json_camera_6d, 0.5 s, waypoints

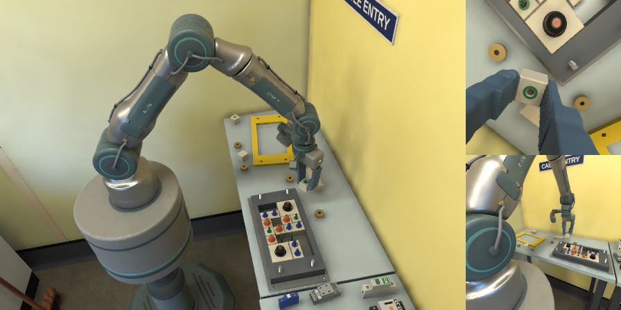R 227 81 1174, 11 73 68, -65 -47 60, 29. Base. Camera 973, -11 -74 -67
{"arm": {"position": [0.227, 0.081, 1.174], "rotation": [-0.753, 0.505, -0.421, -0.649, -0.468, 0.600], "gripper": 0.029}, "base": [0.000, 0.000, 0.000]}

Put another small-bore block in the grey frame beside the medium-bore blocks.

{"arm": {"position": [0.158, 0.170, 1.090], "rotation": [-0.974, 0.215, -0.074, -0.200, -0.652, 0.731], "gripper": 0.001}, "base": [0.000, 0.000, 0.000]}
